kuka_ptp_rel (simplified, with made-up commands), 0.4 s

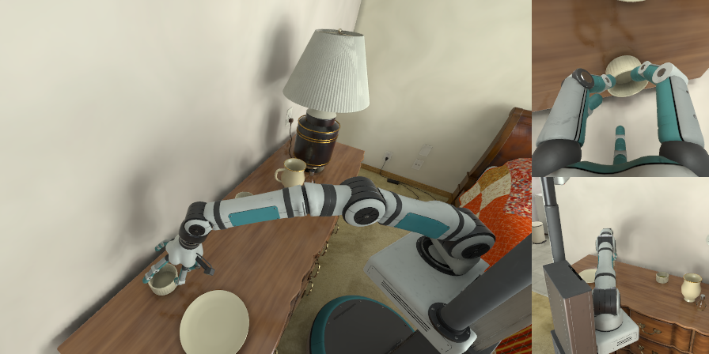R joints -62 65 42 0 51 0, 455 734 97, 18 33 -93, 44 81 38, 120, tips 0 -24 147, 35 -12 147, 53 73 147, -53 73 147, -35 -12 147. Torso joints 627. Camera -20 740 803, 66 -43 -62, -50 -86 7

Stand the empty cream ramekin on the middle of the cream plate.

PTP_REL {A1 0.10, A2 5.83, A3 -5.16, A4 0.04, A5 -0.66, A6 -0.11}
GRIP(120.0)
